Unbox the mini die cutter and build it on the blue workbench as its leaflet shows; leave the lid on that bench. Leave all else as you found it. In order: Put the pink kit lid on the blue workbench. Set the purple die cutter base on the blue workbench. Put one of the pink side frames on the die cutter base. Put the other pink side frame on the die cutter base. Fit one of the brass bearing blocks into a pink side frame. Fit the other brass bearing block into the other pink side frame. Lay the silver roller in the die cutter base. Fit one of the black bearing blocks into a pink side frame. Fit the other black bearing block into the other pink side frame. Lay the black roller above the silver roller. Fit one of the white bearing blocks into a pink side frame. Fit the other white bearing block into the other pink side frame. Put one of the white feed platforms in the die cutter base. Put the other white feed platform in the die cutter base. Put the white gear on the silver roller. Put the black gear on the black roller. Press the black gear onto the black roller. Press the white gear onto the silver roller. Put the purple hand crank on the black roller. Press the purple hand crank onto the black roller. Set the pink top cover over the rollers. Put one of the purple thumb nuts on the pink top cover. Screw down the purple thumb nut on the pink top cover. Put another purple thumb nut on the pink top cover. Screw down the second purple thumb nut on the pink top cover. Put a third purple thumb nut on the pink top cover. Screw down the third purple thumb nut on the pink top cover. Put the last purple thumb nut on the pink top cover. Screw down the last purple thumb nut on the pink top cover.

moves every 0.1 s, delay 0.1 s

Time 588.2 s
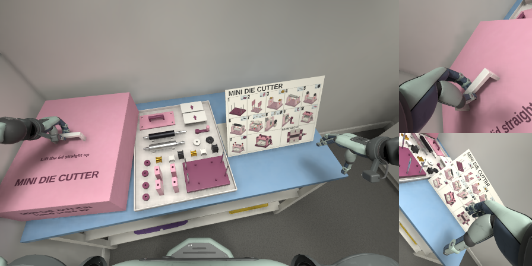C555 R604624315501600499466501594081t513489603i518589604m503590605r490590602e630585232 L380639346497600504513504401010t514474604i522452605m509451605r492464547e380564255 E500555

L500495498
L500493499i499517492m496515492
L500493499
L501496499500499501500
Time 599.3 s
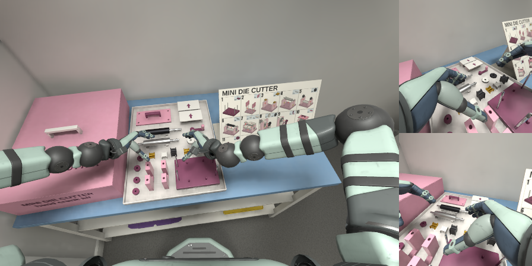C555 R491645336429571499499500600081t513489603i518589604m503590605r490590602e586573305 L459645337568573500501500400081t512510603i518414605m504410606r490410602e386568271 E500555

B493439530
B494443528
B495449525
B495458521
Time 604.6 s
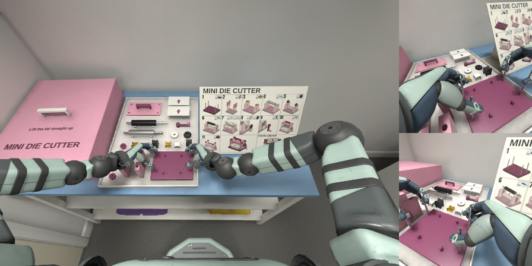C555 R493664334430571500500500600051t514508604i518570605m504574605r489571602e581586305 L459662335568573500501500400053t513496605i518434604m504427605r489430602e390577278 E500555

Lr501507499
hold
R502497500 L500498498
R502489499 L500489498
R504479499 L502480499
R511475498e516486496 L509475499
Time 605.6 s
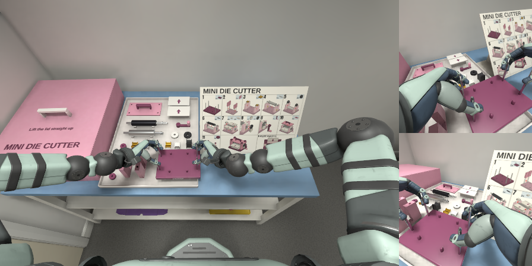C555 R506656332430572499500501600051t513509604i517571605m504574605r489572602e593579300 L472654333568573500501499400053t513497605i518434605m504428605r489431602e392573280 E500555

R541497494 L539497494e518507521
R540497493501500500500 L538497494
R540497492 L537496493
R540497492 L538496493
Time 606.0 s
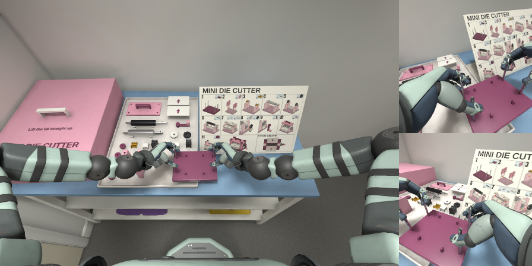C555 R520656330430572500500501600051t513509604i517571605m504574605r489572602e606577291 L487654330568573500501499400053t513497605i518434605m504428605r489431602e400575289 E500555

R541497493 L538497494
R541497493 L538497494
R540497493 L537497494
R539497493 L537497494501500500500e529509516
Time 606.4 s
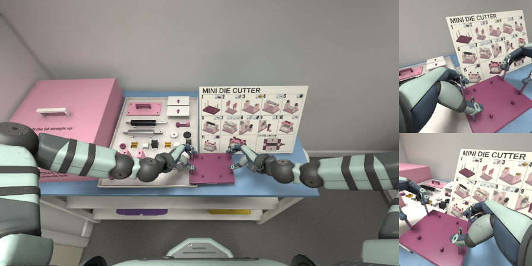C555 R536656327430571500500501600051t513509604i517571605m504574605r489572602e616574280 L503654328568573500501499400053t513497605i518434605m504428605r489431602e412578298 E500555

R538498494 L535498494
R529504494 L525504495
R518509496e506506489 L515509497t500473498r502507500
R508506498e502506496 L505506500
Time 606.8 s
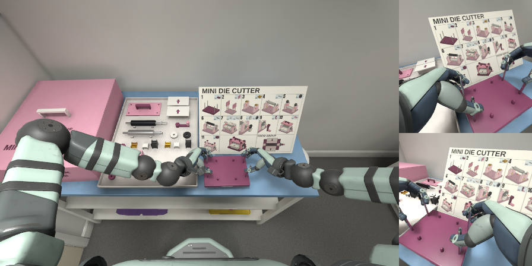C555 R548659325430571500500501600051t513509604i517571605m504574605r489572602e621575272 L515657326568573500500500400053t514497605i518434605m504428605r489432602e422583303 E500555

hold
hold
R500497499
R500498499
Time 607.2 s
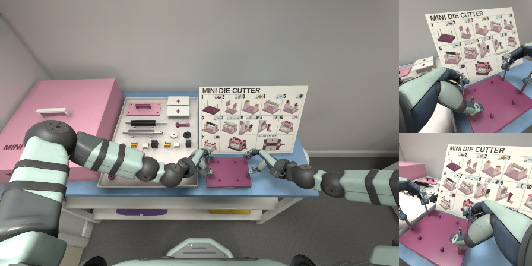C555 R549659325430571500500501600051t513509604i517571605m504574605r489572602e622575271 L516658326568573500501500400053t513497605i518434605m504428605r489432602e423584303 E500555

R499501499502501501500 L497499500501501500500
R498504499502502502500 L495502501502502500500
R497506499502501501500 L495504501t499473499r502507499
R498506499 L496505501501501500500
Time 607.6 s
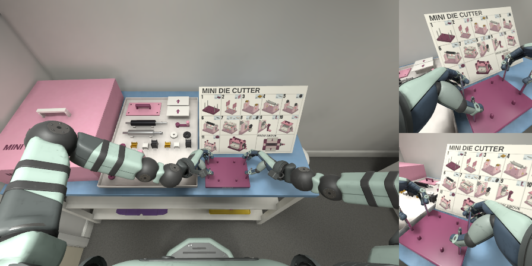C555 R548662325429570502502499600051t513509604i517571605m504574605r489572602e620578273 L515660326567574500499501400054t513497605i518434605m504428605r489432602e423585303 E500555

L497502500
R500499499
hold
hold
hold
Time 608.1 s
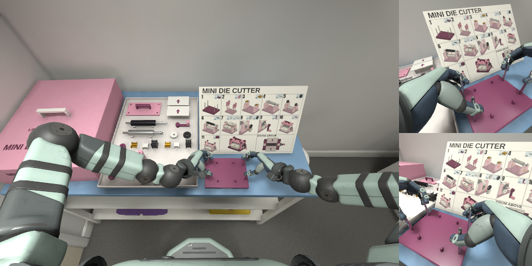C555 R548663325429570502502499600051t513509604i517571605m504574605r489572602e620579274 L514661326567574500498501400054t513498605i518435605m504428605r489432602e423585303 E500555

R500499500t499529495m499491499r503492500 L498498500
R500501500 L498501500
R500502499 L498502500
R500503499 L498502500
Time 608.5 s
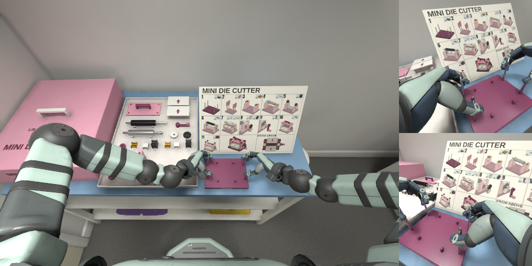C555 R548664325429570503502498600051t513509604i517571605m504574605r490572602e619579275 L514663326567574500499501400054t513498605i518435605m504428605r489433602e424586303 E500555

R500504498500500500500 L498503499
R499499499 L499499499
R500499498 Lt498472498
L499499499
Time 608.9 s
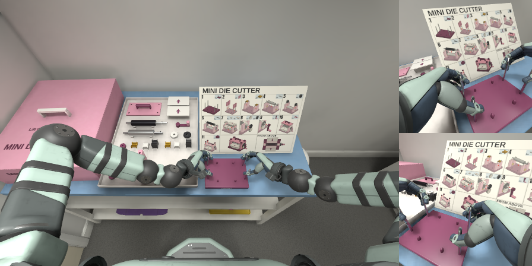C555 R548665326429570503502499600051t513509604i517571605m504574606r490572602e619580275 L515663327567574500498501400054t514498605i518435605m504428605r489433602e424586303 E500555

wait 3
Rt499526496i500486499m499492498r501494499 Lt497476499i499512499m499509498r502506499
Rt499512499i500494500m500497499r500497500 Lt498489501i499505500m500504500r501503500
R501499498t500499500i500500501m500501500r500501500 Lt500501500i500501500m500499500r500499500
Ri500501500 Li501500500
Lm500499500
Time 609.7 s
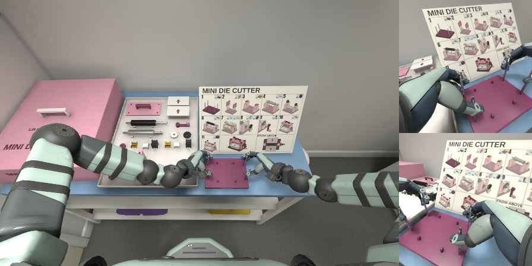C555 R548665326429570503502499600055t514507604i518573605m504575605r490572602e619579275 L515663327567574500499501400058t514500605i518433605m504427606r489432602e424587303 E500555

Rt499501500i500499500m500501500r500502500 Lt500499501i500500499r500498500
Rt499500500i500501500m500502500r500503500 Lt500500501i499499500m500498500r500497500
Rt499495500i500505500m500506500r500507500 Lt499504500i499494500m500493499r500493500
Rt499490500i500509500m500509499r500510500 Lt499508498i499486500m500487499r500487500
Rt499486500i500512500m500510500r500511500 Lt499509497i499481499m500487499r500483500
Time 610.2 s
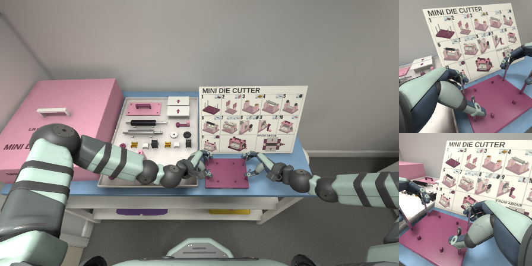C555 R548665326429570503502499600066t513502604i518579605m504581606r490579602e619579275 L514663327567574500498501400071t514506605i518426605m504419605r489425602e424587303 E500555

Rt500488499i500510499m500509499r500509500 Li500483499m500491500r500485500
Ri500506499m500505500r500507500 Lt499502499i500492499
hold
hold
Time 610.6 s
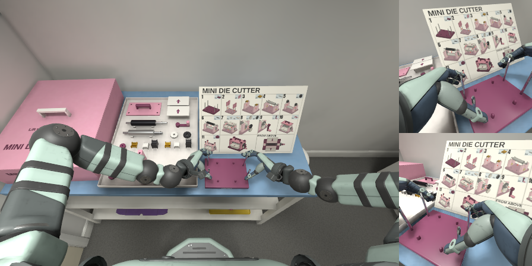C555 R548665326429570503502498600081t513490603i518588605m504590605r490589602e619579275 L514663327567574500499502400081t513511603i517412605m504410605r489410602e424587303 E500555

hold
hold
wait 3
R499493499 L499493499
R499485499 L499485499
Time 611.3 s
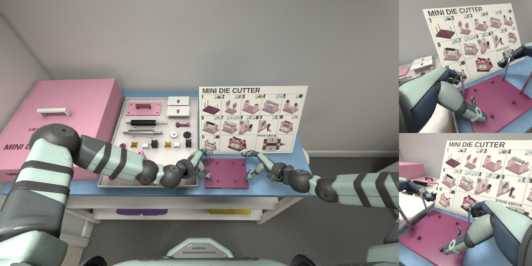C555 R548664326429570502502499600081t513490603i518589604m504590605r490590602e620579274 L514662327567574500498501400081t512511603i517413605m504410605r489410602e424586303 E500555

R499478498 L498478499
R499475498 L499475498i500498499
R499475499 L499476498
R499479499 L499480499
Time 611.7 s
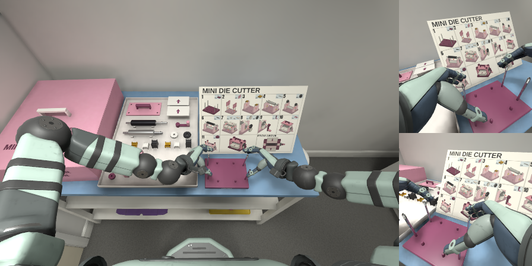C555 R548654326429570503502498600081t513490603i518589604m504590605r490590602e623573270 L514652327567574500498502400081t512511603i517414605m504410605r489410602e421579303 E500555

R499487499 L499487500
hold
L499499499
R499499499
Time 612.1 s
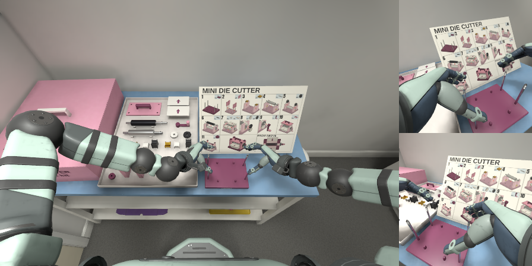C555 R548651326429570503502499600081t513490603i518589604m504590605r490590602e624572268 L514649327567574500498502400081t512511603i517414605m504410605r489410602e421576303 E500555

hold
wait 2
R498499499 L498500498
R497499499
hold
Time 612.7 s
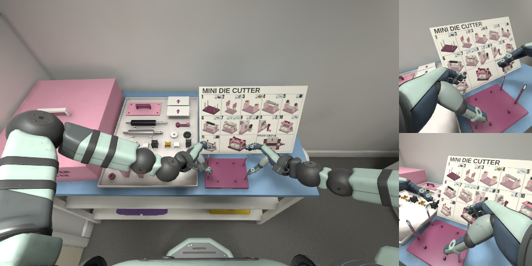C555 R548651326429570503502498600081t513490603i518589604m504590605r490590602e624572268 L514649327567574500498502400081t512511603i517414605m504410605r489410602e421576303 E500555

hold
hold
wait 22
Li501498499r500506501
Li502498499r500528499
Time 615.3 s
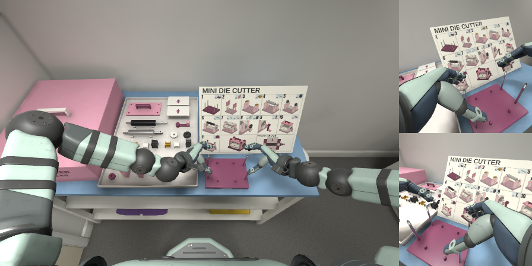C555 R548651326429570503502499600081t513490603i518589604m504590605r490590602e624572268 L514649327567574500498502400081t512511603i517413605m504410605r489411602e421576303 E500555

Lm501500500r501552478
Li502497499r502547460
Lm501500500r500527457
Lm501500500r500507475
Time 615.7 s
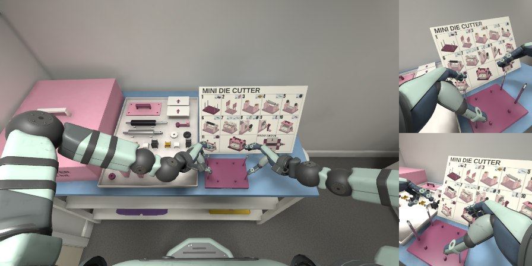C555 R548651326429570503502499600081t513490603i518589604m504590605r490590602e624572268 L514649327567574500498502400081t512511603i520414605m505410605r490465567e421576303 E500555

Lr501501489
Lr501500496
hold
hold
hold
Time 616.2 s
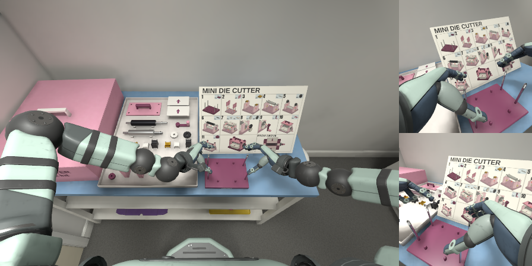C555 R548651326429570503502499600081t513490603i518589604m504590605r490590602e624572268 L514649327567574500498502400081t512511603i520413605m505410605r492466556e421576303 E500555

R508495498501499497500 L492498499500503502500t500491501i500503500m500503500
R517491496502497493500 L483497499501507503500t500488501i500506500m500507500
R526486494502495489500 L475495499503512505500t500486501i500509500m500510500
R532483493502494486500 L470494499503515507500t500487501i500508499m500511500
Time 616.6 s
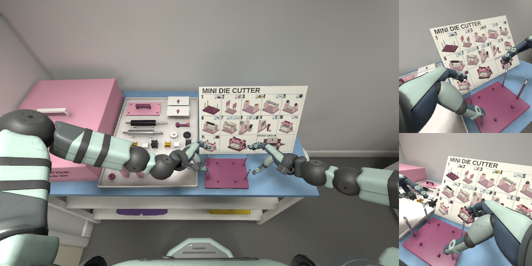C555 R555648324436576501498497600081t513490603i518589604m504590605r490590602e627570259 L508648326564577495488503401069t512500604i520420606m505417605r492466556e415572300 E500555

R536481492503494484500 L467493500503517507500t500488500i500508499m500511500e473483483
R537481491503494484500 L467493500503517507500t500488500i500509500m500511500
R537482491502493484500 L467494500504517508500t500490500i500510500m500511500
R538482492502493484500 L467494501504517508500t500492500i500511500m500511500
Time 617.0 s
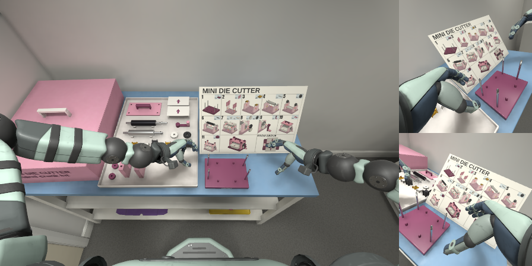C555 R571641322454589500487494599081t513490603i518589604m504590605r490590602e631579240 L494646327552584485463506407043t512486604i520431605m505430605r492466556e405565294 E500555

R539482492502493484500 L467494501503517507500t500498500i500507500m500510500
R538481492501493483500 L466494500503517507500t500498500i500505500m500505500
R538481492501494483500 L466495499504517507500i500501500m500501500
R537482492502494483500 L467497499505516507500t501489498i500506499m500504499r500500498
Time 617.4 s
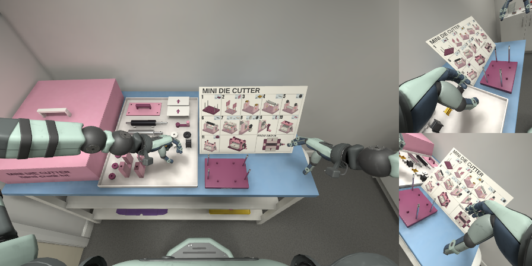C555 R588633319476597499476495597081t513490603i518589604m504590605r490590602e630585232 L479644327538590478440506420032t512482604i520438605m505439605r492466556e399558288 E500555

R536483492502494484500 L467498499505516507500t500499500i500502500m500502500r500500499
R533484492501494485500 L468499499506517507500t501494499i500504500m500504499
R526487494500495489500 L468500499506517506500t500504501i500499501m500500501r500500501e494496492
R518491496500496492500 L467502499506517505500i500499500
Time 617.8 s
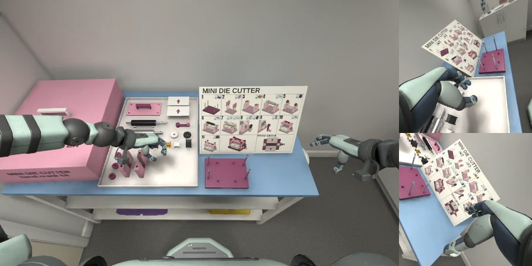C555 R603627316497600500466499594081t513490603i518589604m504590605r490590602e629585231 L465644327523595479422505438023t513477604i520442605m505442605r492466555e396555283 E500555

R509495497 L466505498507517504500
L467507498507517504500m500499500
R499499499 L467507499507517504500
L467507499508517504500
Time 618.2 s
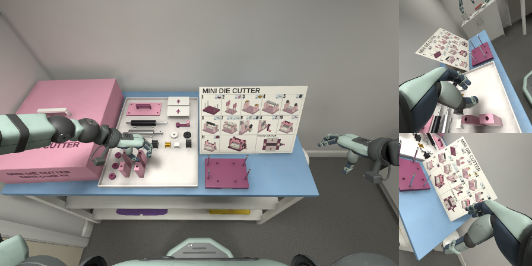C555 R606626316500600500465500594081t513490603i518589604m504590605r490590602e630585231 L450647327512598484408505460028t513481605i520440605m505440605r492466556e395554281 E500555

L468508498508517504500
L468508498508517504500
L468508498507516504500
L469507498507515504500
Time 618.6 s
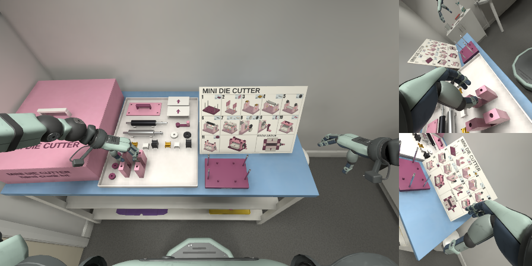C555 R606626316500600500465500594081t513490603i518589604m504590605r490590602e630585231 L436651327504600494401503485028t513481605i520440605m505440605r492466556e395553281 E500555

L475506498506512504500
L483504499504509503500
L491501499
hold
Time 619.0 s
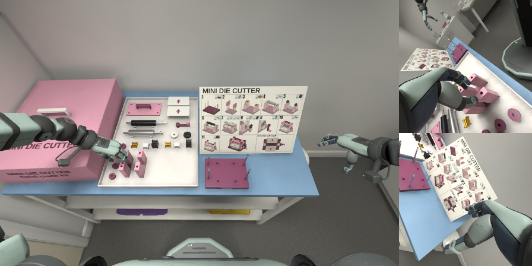C555 R606626316500600500465500594081t513490603i518589604m504590605r490590602e630585231 L428653327500600500400500498028t513481605i520440605m505440605r492466556e396552282 E500555

L500500499500500500500
hold
hold
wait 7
L501509499
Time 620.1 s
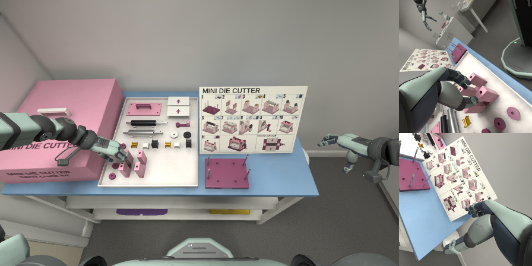C555 R606626316500600500465500594081t513490603i518589604m504590605r490590602e630585231 L428653327500600500400500498028t513481605i520440605m505440605r492466556e396552282 E500555

L503519499500501500500
L503522500
L502520500
L500518499
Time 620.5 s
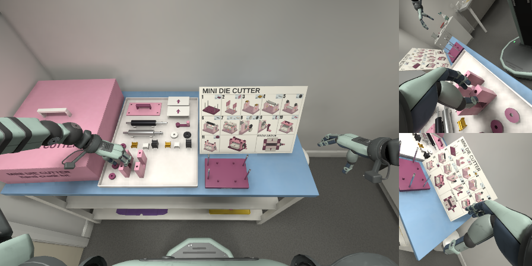C555 R606626316500600500465500594081t513490603i518589604m504590605r490590602e630585231 L429662327500600499400500499028t513481605i520440605m505440605r492466556e398558286 E500555

L500515498
L500509499
hold
hold
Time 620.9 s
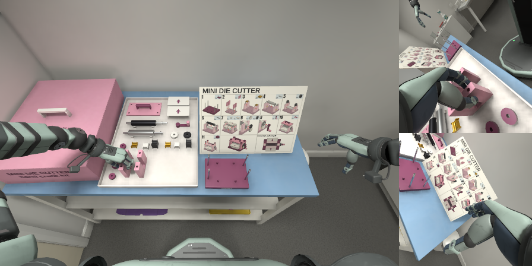C555 R606626316500600500465500594081t513490603i518589604m504590605r490590602e630585231 L430666327500600500400500499028t513481605i520440605m505440605r492466556e398561287 E500555

L499499499t500498500i500501500m500502500
Lt500495500i500504500m500505500
Lt500495500m500505500
Lt500495500i500504500m500505500
Lt500496500i500504500m500506500
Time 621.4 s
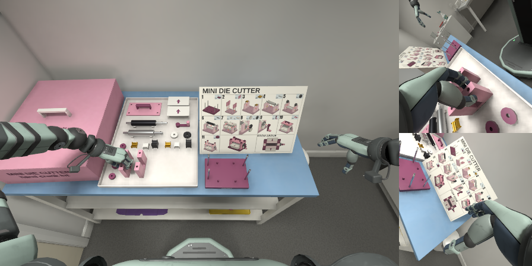C555 R606626316500600500465500594081t513490603i518589604m504590605r490590602e630585231 L429666327500600500400500499019t513476605i520444605m505445605r492466556e398561287 E500555

Lt500496500i500504500m500505500
Lt499500500i500504500m500501500
Li500505500m500500499
Lt500495499i500501500m500504499
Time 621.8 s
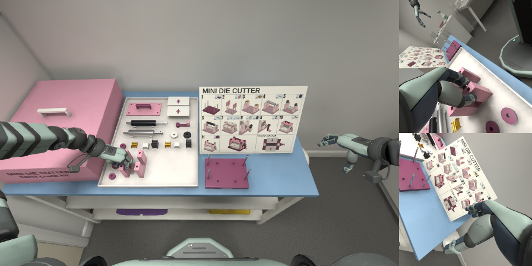C555 R606626316500600500465500594081t513490603i518589604m504590605r490590602e630585231 L429666327500600500400500499016t512476605i520448606m505447606r492466556e398561287 E500555

Lt501486496i499503498m500507497r500500498
Lt502480493i499506497m499510496
Lt502479493i499508497r500500497
Lm499510496
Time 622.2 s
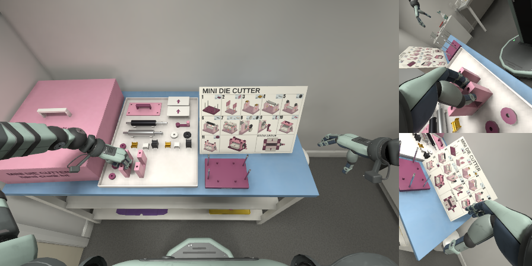C555 R606626316500600500465500594081t513490603i518589604m504590605r490590602e630585231 L429666327500600500400500499013t513474604i520448605m505448605r492466554e398561287 E500555

Lt502481494r500500498
Lr500500498
Lr500500498
hold
Lr500500498
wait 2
Lr500499498
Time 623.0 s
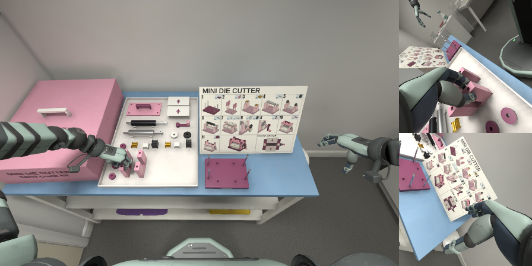C555 R606626316500600500465500594081t513490603i518589604m504590605r490590602e630585231 L429666327500600500400500499013t513473605i520448605m505448606r492465548e398561287 E500555

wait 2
L500493499e497497496
L500483499t501482493r500499499
L500473499
L501467498
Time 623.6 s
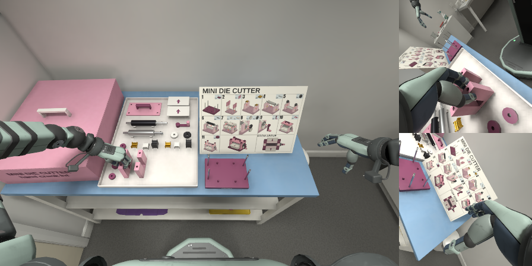C555 R606626316500600500465500594081t513490603i518589604m504590605r490590602e630585231 L429662327500600500400500499013t513473605i520448605m505448606r492464547e397557284 E500555

L502460498
L503453498
L509451498
L518453497
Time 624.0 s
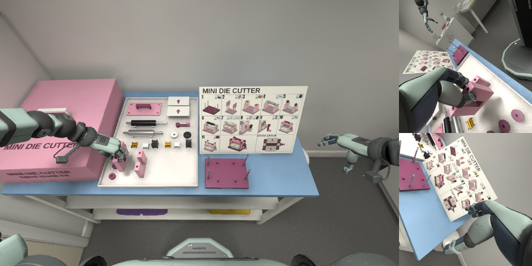C555 R606626316500600500465500594081t513490603i518589604m504590605r490590602e630585231 L431644327500600500400500499013t513473604i520448605m505448606r492464547e396544278 E500555

L531464497m500511495e504482492
L542478496e507490501
R500499499 L549489496
L551496496
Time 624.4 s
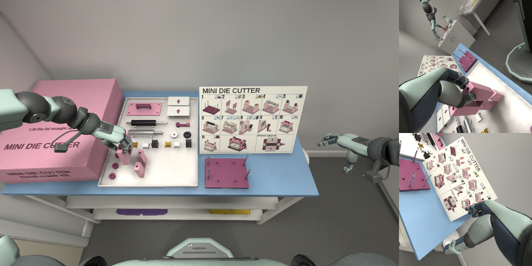C555 R606626316500600500465500594081t513490603i518589604m504590605r490590602e630585231 L445631326499600500400499499013t513473604i520448605m506448606r492464547e400538278 E500555

L552499495
L552500495
L551499495
L551499495
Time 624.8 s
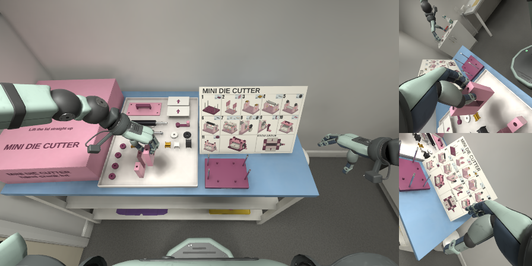C555 R606626316500600500465500594081t513490603i518589604m504590605r490590602e630585231 L468630324500600499400500500013t513473604i520448605m506448606r492464547e409537286 E500555

L551499495501501499500
L551500496
L551500496501500500500
L550499496e535504518
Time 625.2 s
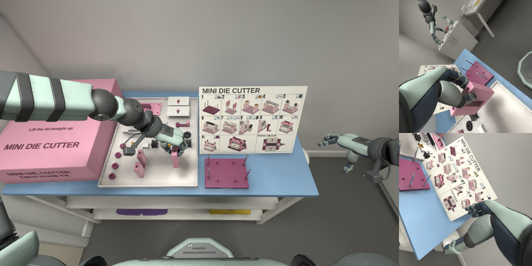C555 R606626316500600500465500594081t513490603i518589604m504590605r490590602e630585231 L490630323500600500400500500013t513473604i520448605m506448606r492464547e423536294 E500555

L549499495e534505516
L546499496e535505513
L533504496
L516512498
